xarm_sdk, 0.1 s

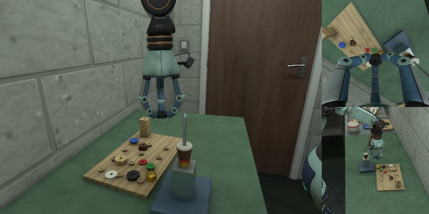R 401 258 1033, 0 0 -100, -62 79 0, 28, tips 0 -21 146, 19 11 146, -20 11 146. Base. Camera 133 633 1190, 56 -77 -30, -82 -58 -2
arm.set_servo_cartesian([401.4, 258.1, 1032.6, -179.9, -0.2, -141.8])
arm.set_gripper_position(165)
arm.move_thumb(0.0, -21.3, 146.2)
arm.move_index(18.6, 11.0, 146.2)
arm.move_middle(-19.6, 10.8, 146.1)
base.move(0.0, 0.0, 0.0)

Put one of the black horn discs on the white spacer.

arm.set_servo_cartesian([375.7, 277.6, 1071.1, -180.2, -0.5, -141.8])
arm.set_gripper_position(76)
arm.move_thumb(0.0, -13.0, 142.5)
arm.move_index(8.4, 4.9, 141.2)
arm.move_middle(-8.5, 4.7, 141.1)
base.move(-0.2, -0.1, 0.0)
